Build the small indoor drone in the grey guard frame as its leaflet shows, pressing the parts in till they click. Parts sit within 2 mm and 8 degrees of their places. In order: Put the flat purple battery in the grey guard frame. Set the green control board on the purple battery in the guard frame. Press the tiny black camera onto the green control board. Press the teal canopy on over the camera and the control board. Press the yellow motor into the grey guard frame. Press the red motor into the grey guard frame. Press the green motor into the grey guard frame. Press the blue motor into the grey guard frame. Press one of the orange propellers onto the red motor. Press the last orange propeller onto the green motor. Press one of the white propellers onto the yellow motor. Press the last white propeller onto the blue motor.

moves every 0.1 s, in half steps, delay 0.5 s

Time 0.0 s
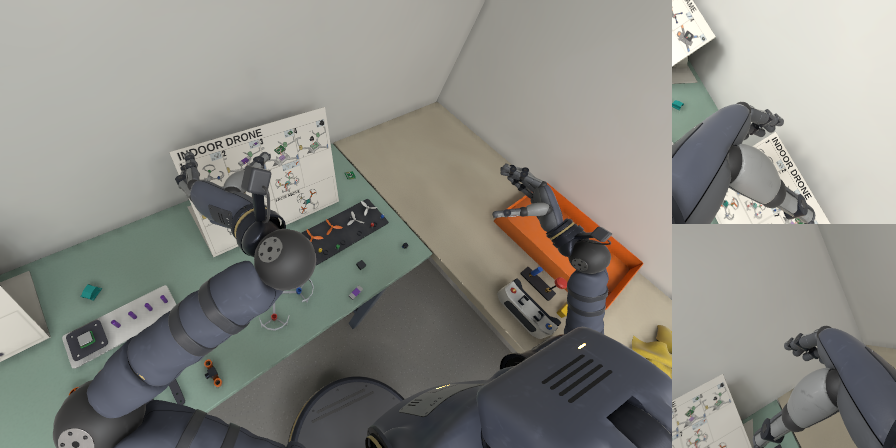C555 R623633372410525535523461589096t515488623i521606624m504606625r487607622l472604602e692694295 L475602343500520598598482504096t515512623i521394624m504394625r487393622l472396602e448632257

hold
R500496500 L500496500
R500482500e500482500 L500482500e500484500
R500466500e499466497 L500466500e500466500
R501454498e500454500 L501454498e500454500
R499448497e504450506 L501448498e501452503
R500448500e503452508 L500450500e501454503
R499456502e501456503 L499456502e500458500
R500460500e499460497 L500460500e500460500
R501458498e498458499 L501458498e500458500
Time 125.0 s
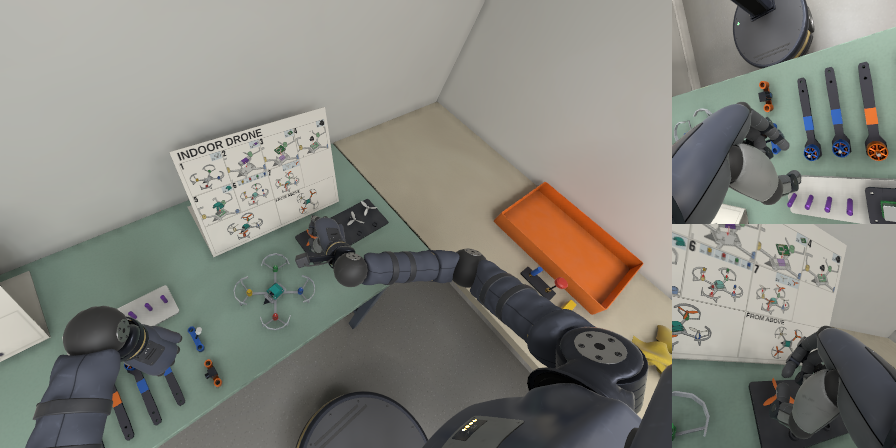C555 R516693366471591530493467594001t518534605i519557606m506543573r490540565l478539559e611669339 L437682288456582537423445531016t515475624i515431626m507457574r490460566l479461559e453625205

R498512506489496485500
R499510504490496487500
R499510502489498488500
R499506502492498491500
R499504502494498492500
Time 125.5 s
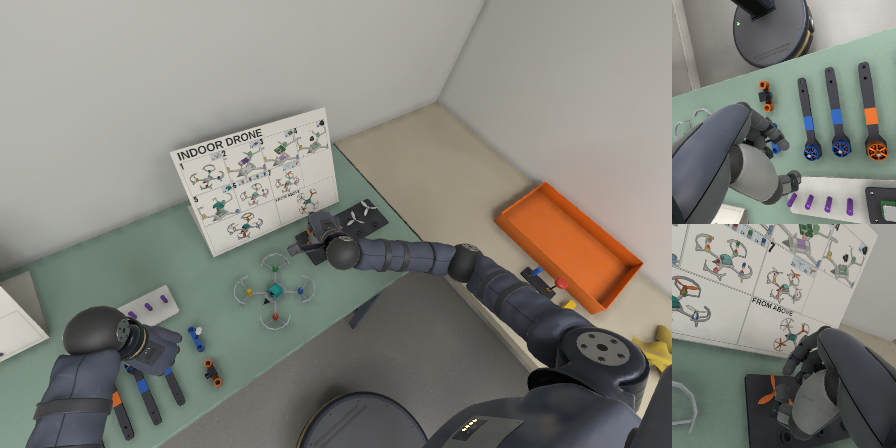C555 R516697370487597519484479596004t518533606i518561608m506543574r490541566l479539559e607664341 L437682288456582537423445531016t515475624i515431626m507457574r490460566l479461559e453625205

hold
hold
hold
R508508509
R513516519
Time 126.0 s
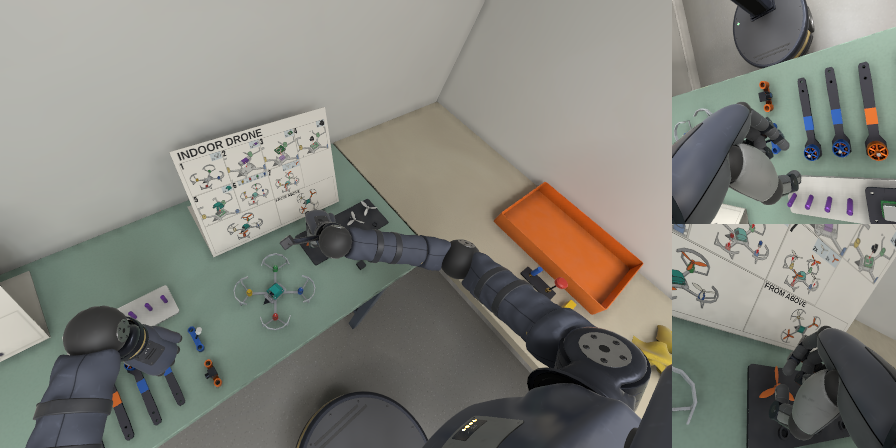C555 R516699371497599510480489597004t518533606i518561608m506543574r490541566l479539559e603663341 L437682288456582537423445531016t515475624i515431626m507457574r490460566l479461559e453625205

R514526520500502500500
R511532518
R508530512
R503522503
R501514498
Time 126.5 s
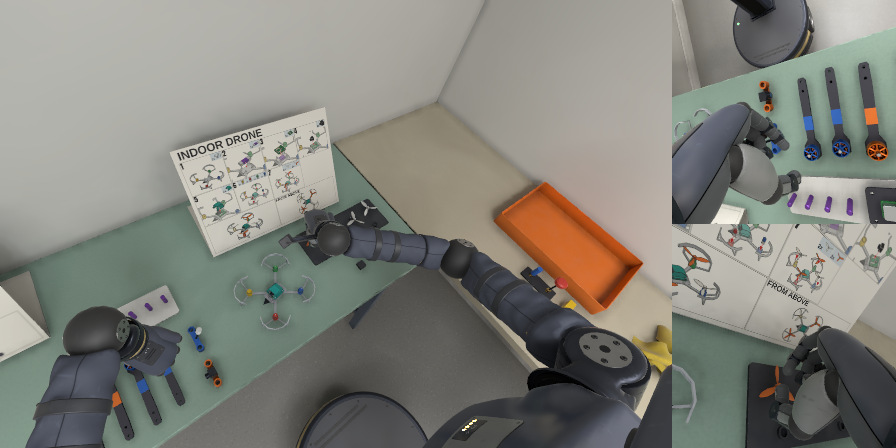C555 R516700372498600509479491597004t518533606i518561608m506543574r490541566l479539559e603662341 L437682288456582537423445531016t515475624i515431626m507457574r490460566l479461559e453625205

hold
hold
hold
Rt500505500i501495500
hold
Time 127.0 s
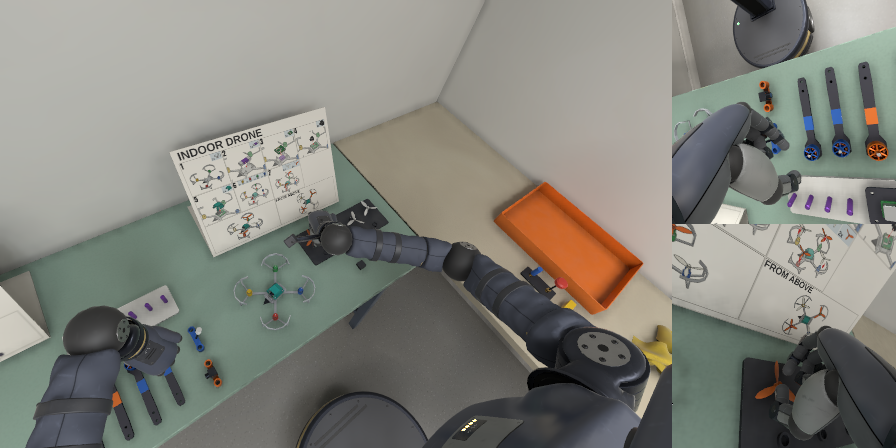C555 R519707375499600509480491598004t518533606i518561608m506543574r490541566l479539559e606665340 L437682288456582537423445531016t515475624i515431626m507457574r490460566l479461559e453625205

hold
Ri500495500
Rt500496500i500495500
R499500502t500496500
Rt500500499i500499499
Rt500504498i500499498m500500497r500500498l500500498
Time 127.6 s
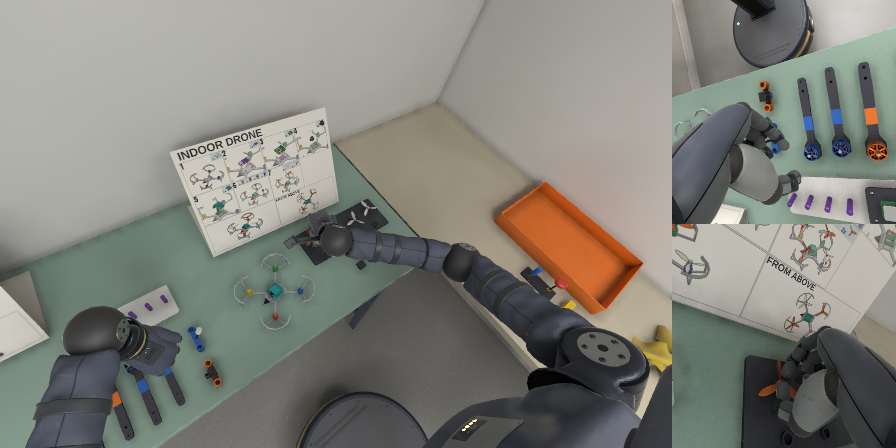C555 R519708375498600509480491598000t518536606i519557608m506543574r490541566l479539559e606665340 L437682288456582537423445531016t515475624i515431626m507457574r490460566l479461559e453625205

Rt500506498i500498498r500500497l500500497
Ri501496498m500500497
Rm500500497r500500497l501500497
Rm500500497r500500497
Rt501505498m500500497l501501498
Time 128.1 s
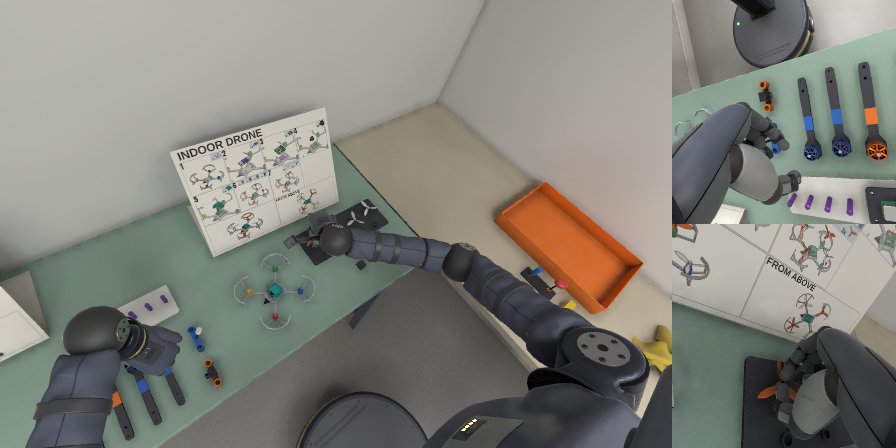C555 R519708375499600509480491598000t518535606i519553608m506543574r490541566l479539559e606665340 L437682288456582537423445531016t515475624i515431626m507457574r490460566l479461559e453625205

Rm500500497r500500497l500500498
hold
Rm500500497r500501497l500500498
hold
R500492500m500500497r500501498
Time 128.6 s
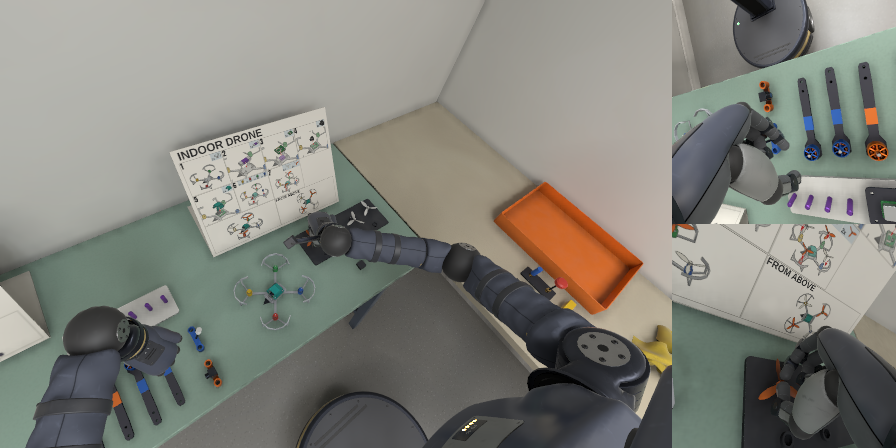C555 R519708375498600509480491598000t517536606i519553608m506543569r490540561l479539555e606665340 L437682288456582537423445531016t515475624i515431626m507457574r490460566l479461559e453625205

R500478500m500501498r499501498l500501499
R501464496504496508500
R500460487509492518500e533498510
R498464472515486523500e540504508
R491468455516482524500m500501499r500501499l500501499e538510501
R484474442516480524500e531514495
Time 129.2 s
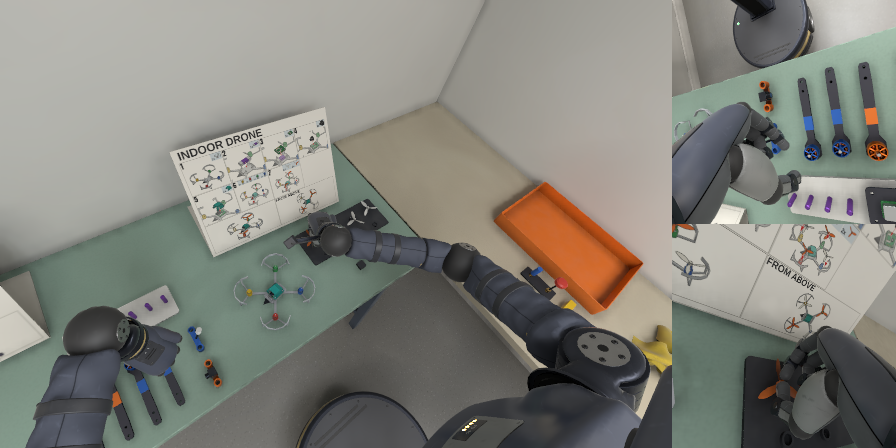C555 R519707375498600509480491598000t518536606i519553608m506543565r490541558l479540552e606665340 L437682288456582537423445531016t515475624i515431626m507457574r490460566l479461559e453625205

R479478432516478521500
R475484421516476519500
R472490413515474513500
R468494407513474506500e483514489
R465498405510474498500e471508491
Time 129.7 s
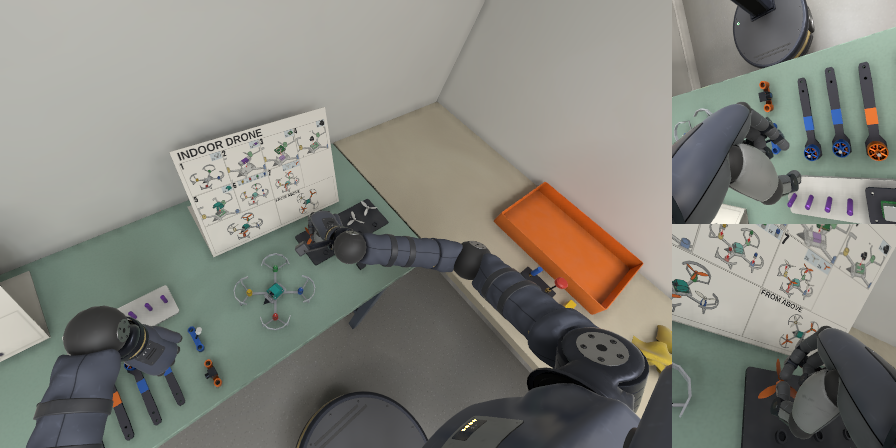C555 R516697368479596518472476593000t518536606i519553608m506545563r490542556l478541551e615666342 L437682288456582537423445531016t515475624i515431626m507457574r490460566l479461559e453625205

R463502408503472490500e460502492
R465508412497474482500e452498491
R468512420493476478500e448494490
R470514430489478475500
R475522440488480474500
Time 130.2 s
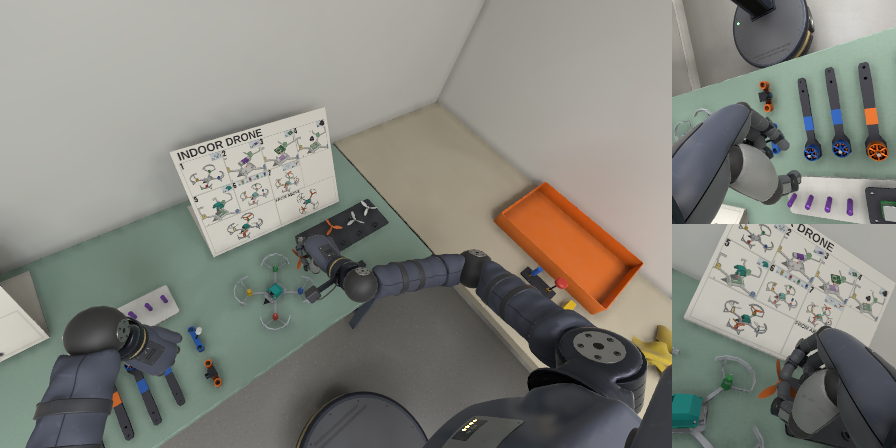C555 R509693348464590524457461581000t518536606i519553608m506545563r490543556l478542551e615670339 L437682288456582537423445531016t515475624i515431626m507457574r490460566l479461559e453625205

R478526452488482474500
R483526467488484477500
R491522482488488480500
R497516495492494488500
hold
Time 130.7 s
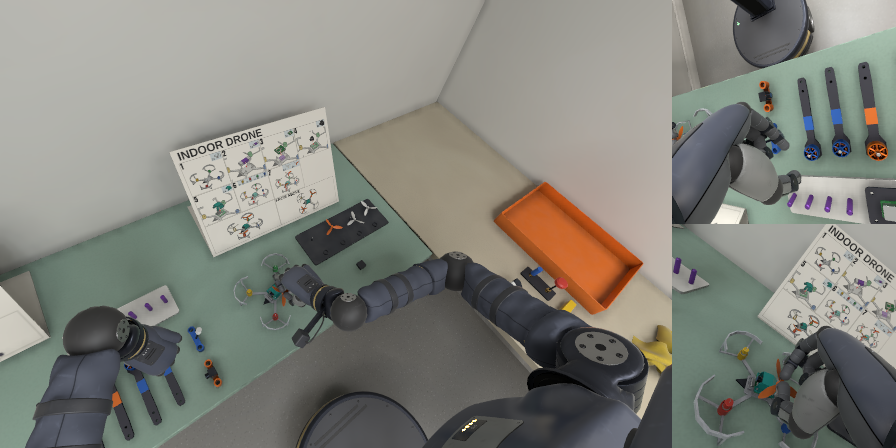C555 R500697323477596512432475569000t518536606i519553608m506545563r490543556l478542551e599669335 L437682288456582537423445531016t515475624i515431626m507457574r490460566l479461559e453625205

R500502500498500499500
hold
hold
R500506500502496501500
R502512501503494500500
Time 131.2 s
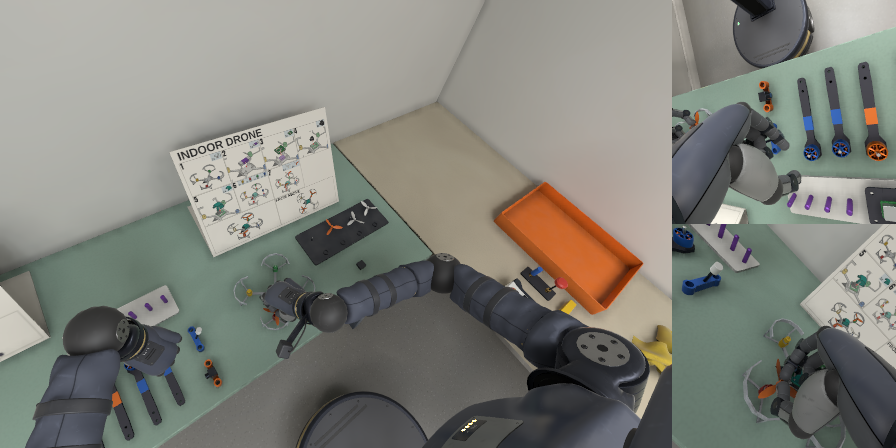C555 R497702317492600502422493562000t518536606i519553608m506545563r490543556l478542551e594668333 L437682288456582537423445531016t515475624i515431626m507457574r490460566l479461559e453625205

R502510501
R500506500
R498504499
R500504500
R500504500
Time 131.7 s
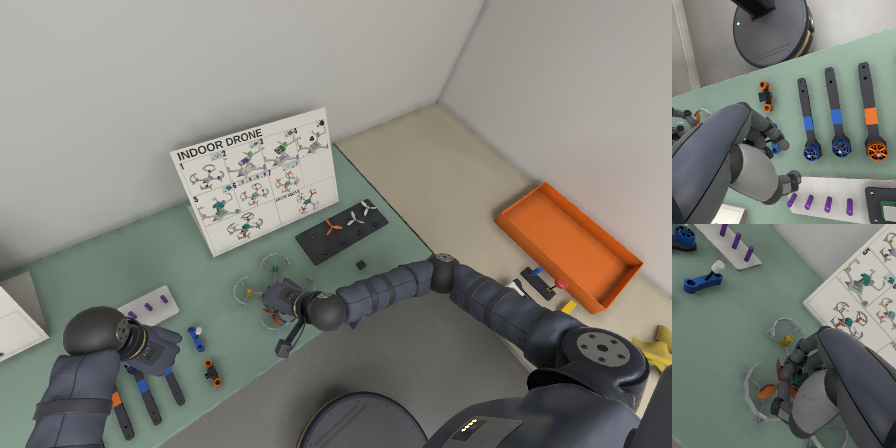C555 R497703317493600502421493561000t518536606i519553608m506545563r490543556l478542551e594668333 L437682288456582537423445531016t515475624i515431626m507457574r490460566l479461559e453625205

R502506501
hold
hold
hold
Rt500502499i500498499
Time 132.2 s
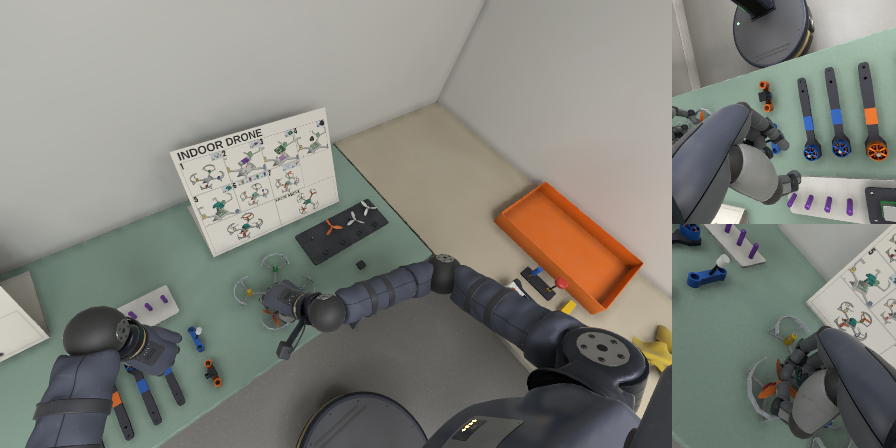C555 R497705317493600502420493560000t518536606i519553608m506545563r490543556l478542551e594669333 L437682288456582537423445531016t515475624i515431626m507457574r490460566l479461559e453625205

Rt501500500i500499500
Rt500498500i500502500
Rt500497500i500503500
Rt500495500i500506500m500500501
Rt499498500i499506500m500499505r500497503l500499501
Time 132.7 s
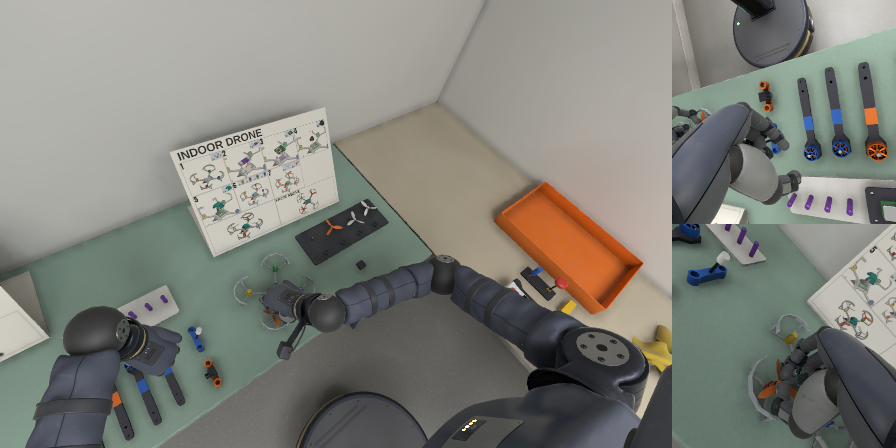C555 R497706317493600502420493560000t518536606i519553608m506545563r490543556l478542551e594669333 L437682288456582537423445531016t515475624i515431626m507457574r490460566l479461559e453625205

Rm500499506r500498506l501498505
Rm500500506r500499505l500498504
R501496498t500501500m500500506r500500503l501499506
R501490498m500499505r500501504
R500488500m500500502l501500504
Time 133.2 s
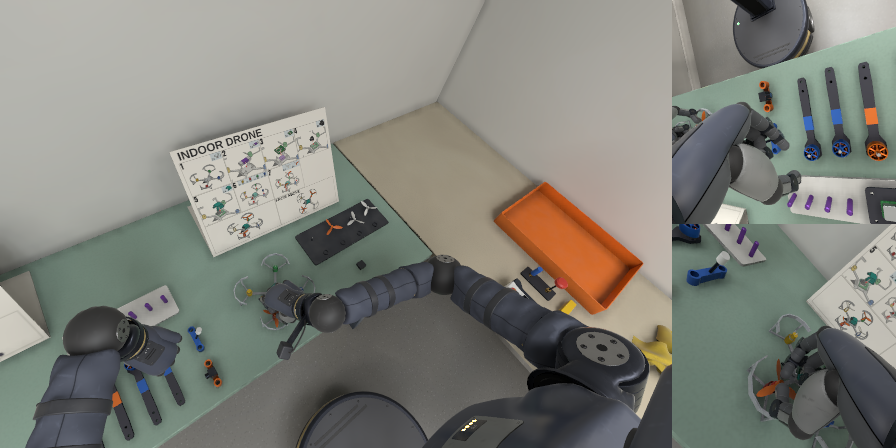C555 R497706317493600502420493560002t518533606i519556608m506545563r490543556l478542551e594669333 L437682288456582537423445531016t515475624i515431626m507457574r490460566l479461559e453625205

Rm500500502l500500502e498490506
Rm500500502r500500502
R500500500m500500502l500500501
Rm500500501r500499501
Rt500504500i500495500r500499501
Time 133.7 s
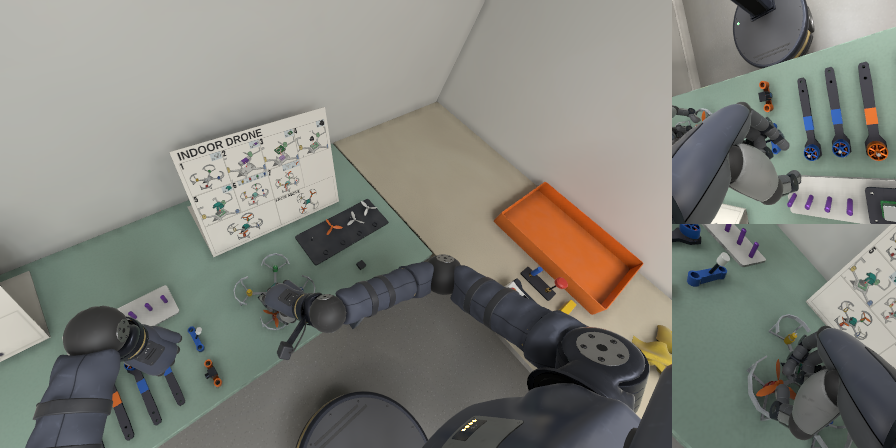C555 R497705317493600502420493560004t517533606i518561608m506544572r490541562l479539557e594669333 L437682288456582537423445531016t515475624i515431626m507457574r490460566l479461559e453625205

R501502498
R501504498t500504500i500495500
Ri501495500
Ri501495500
Rt500501500i501495500
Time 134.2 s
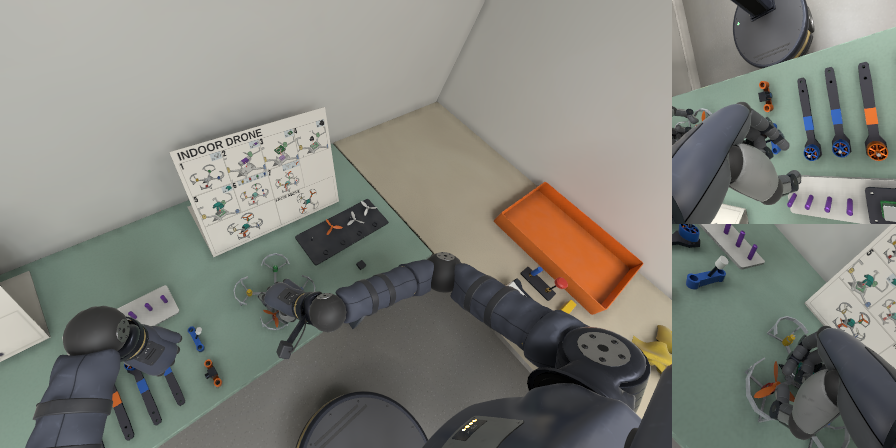C555 R497704317493600502420493560004t517533606i518561608m506544574r490541566l478539560e594667334 L437682288456582537423445531016t515475624i515431626m507457574r490460566l479461559e453625205

R500502500t500502500
R500506500t500504500
R500508500
R500510500t500500499i500499499
R502512501t501503498i501496498m500500499r500500499l500500499
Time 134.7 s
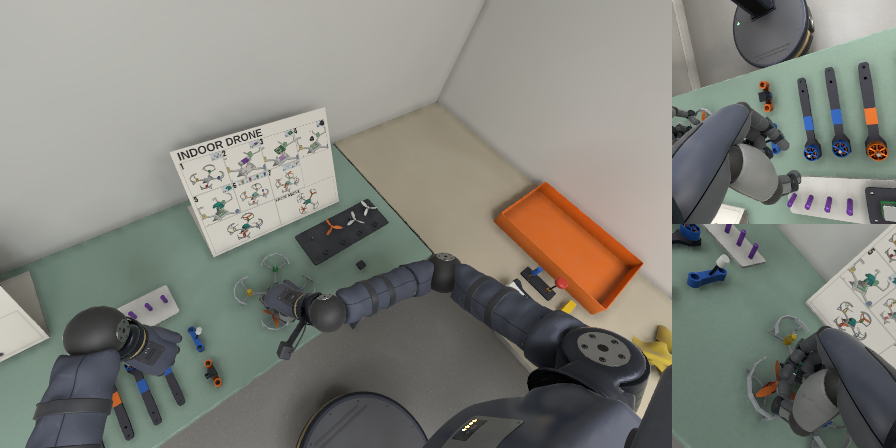C555 R497705317493600502420493560000t517538606i519553608m506544574r490540566l478539560e594668334 L437682288456582537423445531016t515475624i515431626m507457574r490460566l479461559e453625205

R502516501t501506497i501493496m500500497r500500497l501500497
R502520501t501508496i501492495
R503522500i501493496m500500497r500500497
R503526500m500500497r500500497l501500498
R500528500t501507497m500500497l501500498
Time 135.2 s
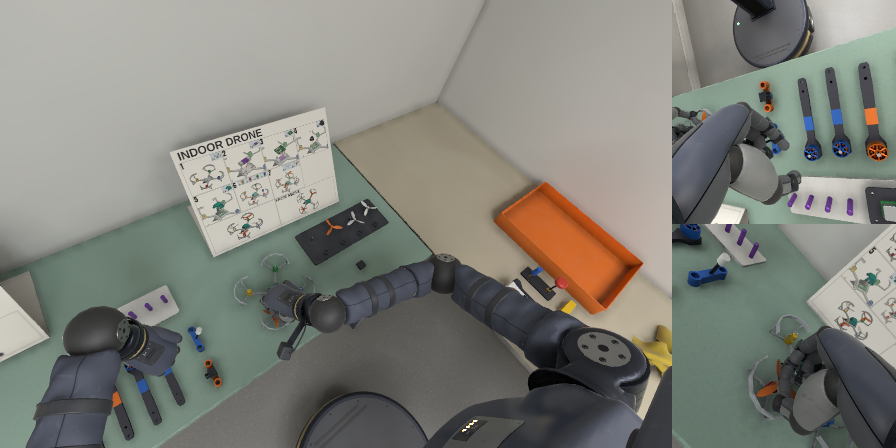C555 R497706317493600502420493560000t517540606i519551608m506544574r490540566l478539560e594668333 L437682288456582537423445531016t515475624i515431626m507457574r490460566l479461559e453625205

R502530501m500500497r500500497l500500498
Rm500500497r500500497l500500498
Rm500500497l500500498
Rm500500497r500501497l500501498
Rm500500497l500501498
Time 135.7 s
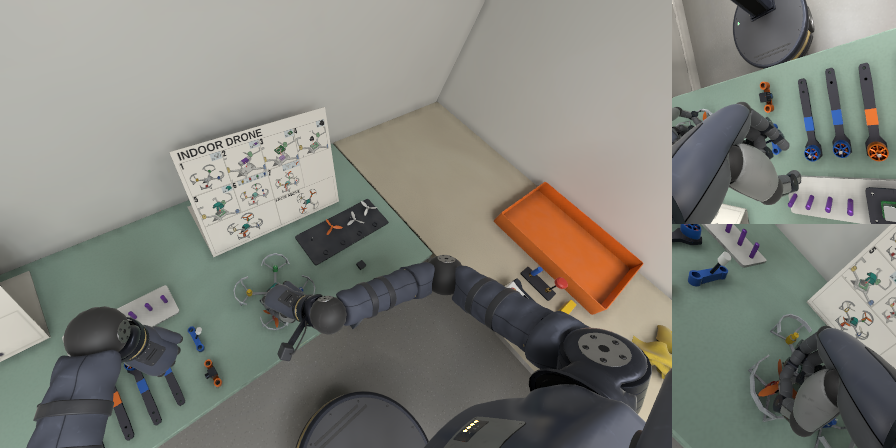C555 R497707316492600503420492560000t517540604i520551606m507544570r490540562l479539556e595669333 L438682288456582537423445531016t515475624i515431626m507457574r490460566l479461559e453625205

R502520501t502506499i501495499m500500499r500501499l500500499
R502504501t501501501i500501501m500500502r500500503l500500502
R502480501t501495502i499508502m500500506r500499504l500499504
R502452501t500493502i498510502m500500506r500500508
R506440505505502507500m500500506l501498503
R512454513511506518500m499500505r500501503l501499503e520490517
